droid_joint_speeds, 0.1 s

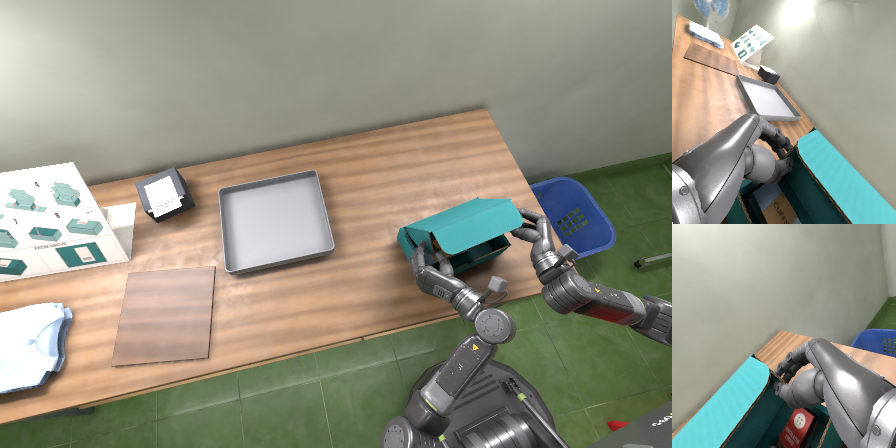R joints 28 21 -49 121 -34 -87 138, 522 -109 139, 86 37 -35, 40 -92 0, 1, tips 16 39 123, 24 57 126, 6 55 126, -10 43 56, -22 42 51. L joints 29 21 -50 120 -33 -86 138, 522 103 137, 85 -38 -36, -41 -91 -1, 3, tips 15 -40 123, 24 -59 127, 7 -56 126, -10 -43 56, -22 -42 51. Torso joints 258. Base. Camera 318 406 910, 41 -15 -90, -39 -92 -3

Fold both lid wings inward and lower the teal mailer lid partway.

[-0.24, 0.09, -0.06, -0.05, -0.30, 0.13, 0.24, 1.00, 0.000, 0.000, 0.000, 0.000, 0.000, 0.000, 0.000, 0.000, 0.000, 0.000, 0.000, 0.000, 0.000, 0.000, 0.000, -0.22, 0.11, -0.02, -0.03, -0.14, 0.17, 0.18, 1.00, 0.000, 0.000, 0.000, 0.000, 0.000, 0.000, 0.000, 0.000, 0.000, 0.000, 0.000, 0.000, 0.000, 0.000, 0.000, 0.000, 0.000, 0.000, 0.00]
